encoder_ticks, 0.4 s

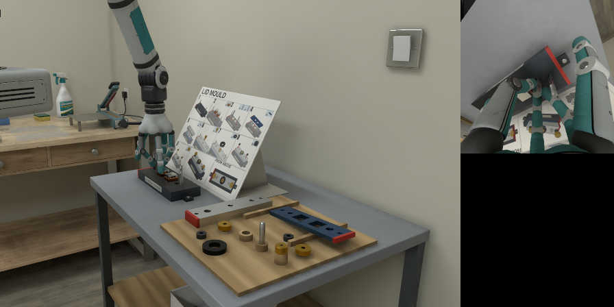R joints -1 53 98 -3 29 31, 594 7 61, -1 -3 -100, 89 -45 1, 14, tips 0 -15 147, 89 -29 145, 8 12 147, -9 12 148, -89 -29 145. Torso joints 841. Base. Camera -347 -787 413, 84 48 -26, 50 -87 1
2032,2651,3167,2014,2379,2399,14,0,-15,147,89,-29,145,8,12,147,-9,12,148,-89,-29,145,841,0,0,2048

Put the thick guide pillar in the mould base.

2041,2569,3207,2017,2419,2387,25,0,-22,146,97,-31,141,13,18,146,-14,18,147,-97,-31,141,841,0,0,2048
